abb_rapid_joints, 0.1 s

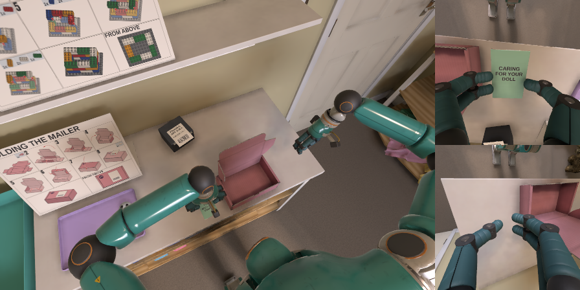R joints 49 82 -32 105 105 -85 -58, 420 -319 161, -2 34 -94, -2 94 34, 15, tips 0 -17 146, 12 15 146, -12 15 146. L joints 82 48 -67 114 83 -92 -5, 390 90 114, 0 0 -100, -4 100 0, 47, tips 0 34 132, 12 -29 131, -12 -29 131. Torso joints 474. Base. Camera 185 129 891, 45 -19 -87, -41 -91 -1
T_ROB_R: MoveAbsJ [48.6,81.9,-31.5,104.9,105.1,-84.8,-58.4], vmax, fine, tool0;
T_ROB_R: g_MoveTo 14.9;
T_ROB_R: Set_thumb [0.0,-16.6,145.8];
T_ROB_R: Set_index [11.5,15.3,146.4];
T_ROB_R: Set_middle [-11.5,15.5,146.5];
T_ROB_L: MoveAbsJ [82.0,47.8,-67.1,114.4,83.2,-91.9,-4.8], vmax, fine, tool0;
T_ROB_L: g_MoveTo 46.5;
T_ROB_L: Set_thumb [0.0,34.2,132.4];
T_ROB_L: Set_index [11.5,-29.5,130.9];
T_ROB_L: Set_middle [-11.5,-29.4,130.9];
Set_torso [473.9];
Set_base [0.0,0.0,0.0];

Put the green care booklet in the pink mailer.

T_ROB_R: MoveAbsJ [48.5,81.8,-31.6,104.9,105.1,-84.8,-58.4], vmax, fine, tool0;
T_ROB_R: g_MoveTo 15.0;
T_ROB_R: Set_thumb [0.0,-16.9,145.9];
T_ROB_R: Set_index [11.5,15.1,146.5];
T_ROB_R: Set_middle [-11.5,15.8,146.6];
T_ROB_L: MoveAbsJ [84.7,38.1,-68.8,110.7,82.0,-92.3,0.1], vmax, fine, tool0;
T_ROB_L: g_MoveTo 31.7;
T_ROB_L: Set_thumb [0.0,28.0,130.7];
T_ROB_L: Set_index [11.5,-24.9,129.7];
T_ROB_L: Set_middle [-11.5,-24.9,129.7];
Set_base [-0.2,-0.1,0.0];
